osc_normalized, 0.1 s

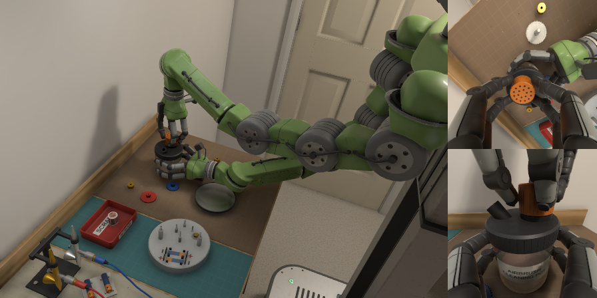R 678 45 51, 99 -4 -12, -4 -100 0, 73, tips 19 -44 147, 18 45 146, -18 46 146, -18 -45 146. L 670 28 128, 0 0 -100, -81 58 0, 28, tips 18 22 147, 18 -22 147, -18 -21 147, -18 22 147. Base. Camera 264 901 828, 20 -77 -60, -93 -34 12

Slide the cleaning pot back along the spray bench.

[0.000, 0.000, 0.000, 0.000, 0.000, 0.000, 0.08, 0.000, 0.000, 0.000, 0.000, 0.000, 0.000, 0.000, 0.000, 0.006, 0.000, 0.000, 0.000, 0.000, -0.003, 0.001, -0.001, 0.007, 0.014, 0.85, 0.000, -0.009, 0.000, 0.000, 0.008, 0.000, 0.000, 0.010, 0.000, 0.000, -0.014, 0.000, 0.000, 0.000, 0.000]
